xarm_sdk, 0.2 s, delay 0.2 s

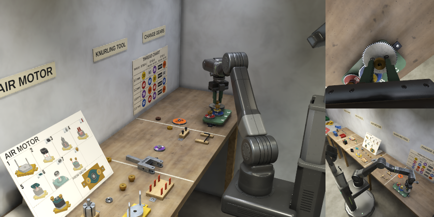R 434 -564 85, 0 1 -100, -62 -78 0, 27. Base. Camera -173 1366 836, 42 -83 -37, -89 -45 1
arm.set_servo_cartesian([434.0, -564.4, 85.5, -179.8, 0.2, -38.5])
arm.set_gripper_position(205)
base.move(0.0, 0.0, 0.0)

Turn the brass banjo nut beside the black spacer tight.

arm.set_servo_cartesian([434.0, -564.3, 85.5, -180.0, 0.1, -65.8])
arm.set_gripper_position(0)
